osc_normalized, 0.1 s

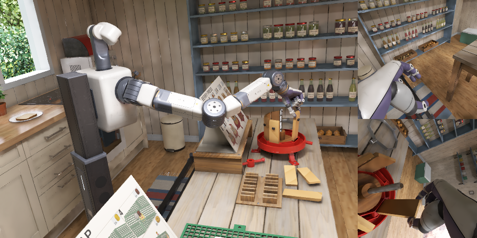R 653 -637 227, 6 -42 -91, 99 15 0, 26, tips 14 18 124, 15 75 125, 6 45 64, -10 42 57, -22 42 52. L 520 316 212, 20 -46 -86, -97 -20 -12, 53, tips 15 -13 124, 24 -81 126, 7 -81 125, -10 -40 66, -21 -39 60. Base. Camera -622 -1339 744, 59 73 -34, 75 -66 -11

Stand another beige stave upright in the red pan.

[-0.001, 0.004, -0.010, 0.000, 0.000, 0.000, 0.77, 0.000, 0.000, 0.000, 0.000, 0.000, 0.000, 0.000, 0.000, 0.000, 0.000, 0.000, 0.000, 0.000, 0.000, 0.000, 0.000, 0.000, 0.000, 0.000, 0.000, 0.000, -0.11, 0.000, 0.000, 0.000, 0.000, 0.000, 0.000, 0.000, 0.000, 0.000, 0.000, 0.000, 0.000, 0.000, 0.000, 0.000, 0.000, 0.000, 0.000]
